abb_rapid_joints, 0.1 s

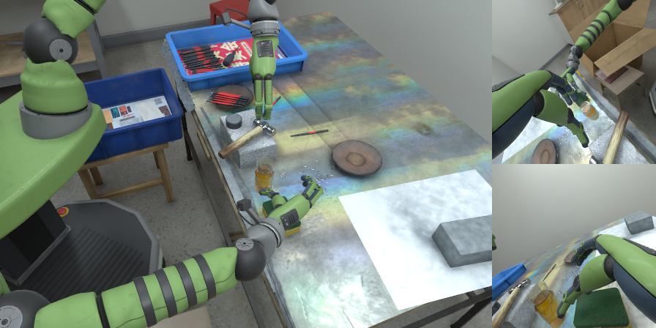R joints 17 103 73 64 -33 28 -16, 688 234 788, -40 80 -44, 81 53 23, 88, tips 15 -11 143, 23 92 144, 6 93 144. L joints 69 35 71 105 -25 46 -55, 573 342 928, 1 0 -100, -51 86 0, 70, tips 15 2 145, 23 -83 144, 7 -84 144. Torso joints 383. Camera 837 -318 1462, -28 63 -72, 91 42 0
T_ROB_R: MoveAbsJ [17.5,102.5,72.7,64.0,-33.0,28.3,-16.1], vmax, fine, tool0;
T_ROB_R: g_MoveTo 88.1;
T_ROB_R: Set_thumb [15.5,-10.7,143.3];
T_ROB_R: Set_index [22.9,92.2,144.1];
T_ROB_R: Set_middle [6.1,92.6,143.7];
T_ROB_L: MoveAbsJ [69.1,34.5,70.6,105.3,-25.0,45.8,-55.0], vmax, fine, tool0;
T_ROB_L: g_MoveTo 70.0;
T_ROB_L: Set_thumb [14.8,1.5,144.6];
T_ROB_L: Set_index [23.2,-83.4,143.8];
T_ROB_L: Set_middle [6.5,-83.5,143.9];
Set_torso [383.3];

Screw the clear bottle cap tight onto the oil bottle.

T_ROB_R: MoveAbsJ [16.6,101.4,73.9,61.1,-32.1,31.0,-16.2], vmax, fine, tool0;
T_ROB_R: g_MoveTo 88.3;
T_ROB_R: Set_thumb [15.6,-10.8,143.3];
T_ROB_R: Set_index [22.9,92.4,144.1];
T_ROB_L: MoveAbsJ [69.7,33.9,70.8,105.7,-24.6,45.5,-54.6], vmax, fine, tool0;
T_ROB_L: g_MoveTo 70.1;
T_ROB_L: Set_thumb [14.9,2.0,144.3];
T_ROB_L: Set_index [23.2,-83.1,143.9];
T_ROB_L: Set_middle [6.5,-83.6,143.8];
